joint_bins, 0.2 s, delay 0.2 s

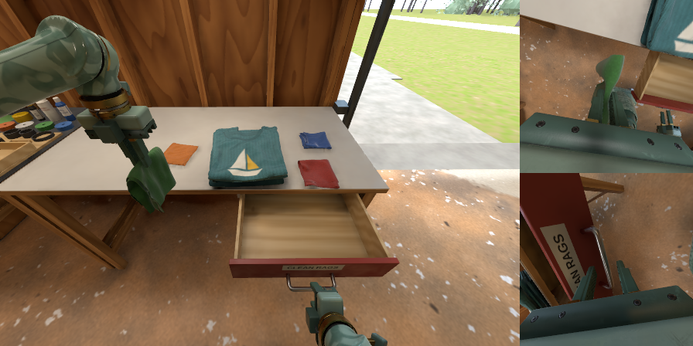R joints 23 43 -82 136 13 -109 29, 314 -146 739, 65 0 -76, -76 0 -65, 37. L joints 109 51 -82 99 144 -129 -84, 507 272 1041, 0 0 -100, 1 -100 0, 12. Torso joints 267. Base. Head 0 43. Camera 179 0 1307, 73 0 -68, 0 -100 0

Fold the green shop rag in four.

134 128 150 140 181 110 115 95 129 128 125 139 128 130 137 16 128 128 128 128 128 128
